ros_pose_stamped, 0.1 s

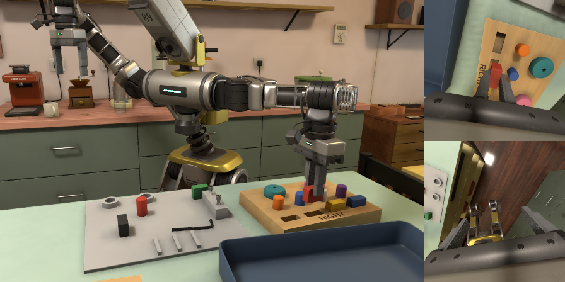R 358 -186 323, 0 0 -100, 0 -100 0, 110. L 273 549 98, 0 0 -100, -55 -84 0, 18. Base. Camera 1003 766 408, -80 -54 -27, -56 83 1
right_pose: {position: {x: 0.3585, y: -0.1856, z: 0.3232}, orientation: {x: -1.000, y: 0.000, z: 0.000, w: 0.001}}
right_gripper: {position: 0.1100}
left_pose: {position: {x: 0.2733, y: 0.5488, z: 0.0977}, orientation: {x: -0.958, y: 0.287, z: -0.001, w: 0.000}}
left_gripper: {position: 0.0185}
base: {forward: 0.0000, left: 0.0000, turn_left: 0.000}

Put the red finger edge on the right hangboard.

right_pose: {position: {x: 0.3584, y: -0.1855, z: 0.3235}, orientation: {x: -1.000, y: 0.000, z: 0.000, w: 0.001}}
left_pose: {position: {x: 0.2722, y: 0.5532, z: 0.0805}, orientation: {x: -0.957, y: 0.290, z: -0.002, w: 0.000}}
left_gripper: {position: 0.0005}
